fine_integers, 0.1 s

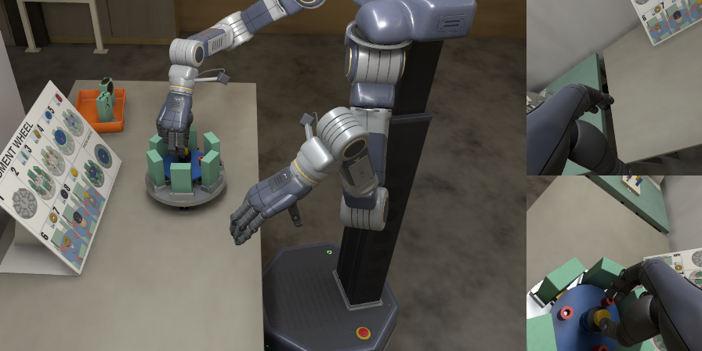R 461 -9 152, 1 -2 -100, 42 91 -1, 27, tips 15 26 124, 24 67 125, 7 68 126, -10 41 63, -22 40 57. L 341 420 274, 0 0 -100, -100 0 0, 96, tips 15 12 123, 21 -106 124, 4 -106 125, -13 -107 122, -28 -104 102. Base. Camera 527 1099 987, -19 -74 -64, -98 22 4
46108,-939,15222,6712,30546,-244,2708,1511,2578,12429,2380,6747,12519,669,6825,12557,-1028,4094,6310,-2200,3983,5713,34061,41968,27430,-22206,22222,-46,9600,1503,1200,12308,2110,-10567,12423,401,-10620,12530,-1255,-10691,12154,-2815,-10436,10222,0,0,0

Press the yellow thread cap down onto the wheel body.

46728,293,15358,6743,30622,-64,2719,1530,2672,12425,2380,6713,12522,674,6807,12558,-1028,4092,6513,-2105,3975,5869,34072,41985,27417,-22211,22226,-42,9600,1502,1196,12309,2112,-10564,12424,401,-10617,12530,-1257,-10691,12154,-2816,-10435,10223,3,-2,-1
